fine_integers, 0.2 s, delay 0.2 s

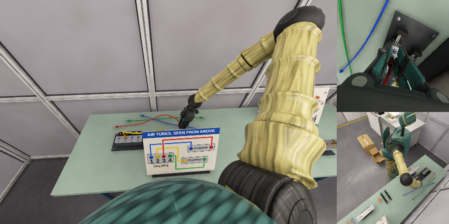R 560 -415 106, 9 24 -97, -94 35 0, 16. Base. Head -30 46. Camera 120 -42 835, 60 -35 -72, -50 -87 0
56040,-41539,10643,-16611,24013,2217,1554,0,0,0,-5252,8028

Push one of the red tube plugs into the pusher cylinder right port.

55635,-41362,9446,-16604,24016,2208,41,-2,0,-2,-5248,8028
